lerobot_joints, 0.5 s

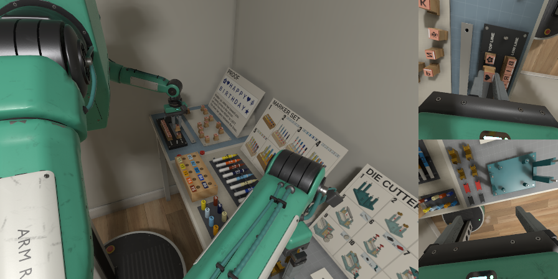R joints -3 60 -6 122 60 -98 31, 405 -424 267, 0 0 -100, 0 -100 0, 110. L joints -7 50 -22 105 44 -78 -62, 387 408 70, -1 -1 -100, -100 -5 1, 19. Torso joints 880. Base. Camera 187 -626 740, 28 76 -59, 94 -34 1
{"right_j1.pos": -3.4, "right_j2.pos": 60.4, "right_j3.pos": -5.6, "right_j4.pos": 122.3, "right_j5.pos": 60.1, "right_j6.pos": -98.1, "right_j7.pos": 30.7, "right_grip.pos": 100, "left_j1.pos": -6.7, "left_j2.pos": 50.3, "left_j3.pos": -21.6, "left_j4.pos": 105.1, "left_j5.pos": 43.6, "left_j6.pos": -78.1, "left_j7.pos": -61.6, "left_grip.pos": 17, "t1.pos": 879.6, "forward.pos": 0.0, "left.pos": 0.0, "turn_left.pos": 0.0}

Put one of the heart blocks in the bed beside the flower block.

{"right_j1.pos": -3.5, "right_j2.pos": 60.4, "right_j3.pos": -5.6, "right_j4.pos": 122.4, "right_j5.pos": 60.1, "right_j6.pos": -98.1, "right_j7.pos": 30.7, "right_grip.pos": 100, "left_j1.pos": -6.0, "left_j2.pos": 48.0, "left_j3.pos": -23.5, "left_j4.pos": 100.2, "left_j5.pos": 41.8, "left_j6.pos": -74.9, "left_j7.pos": -63.2, "left_grip.pos": 0, "t1.pos": 879.6, "forward.pos": 0.0, "left.pos": 0.0, "turn_left.pos": 0.0}
